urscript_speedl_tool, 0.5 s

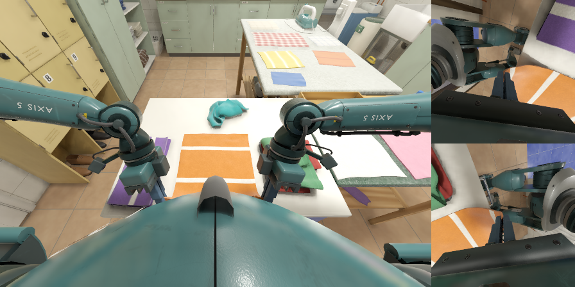R 126 386 135, -15 89 -43, 0 -43 -90, 4. L -132 387 131, 20 88 -42, 0 43 90, 3. Base. Head 0 52. Camera 1335, 0 78 62, 100 0 0

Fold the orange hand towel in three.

speedl(in_tool([-0.002, -0.090, -0.004, -0.13, 0.26, 0.00]), a=5) # right
rq_move(255) # right
speedl(in_tool([-0.004, 0.089, -0.002, 0.13, 0.08, -0.02]), a=5) # left
rq_move(255) # left
set_base([0.000, 0.000, 0.000])
set_head([0.00, 0.00])
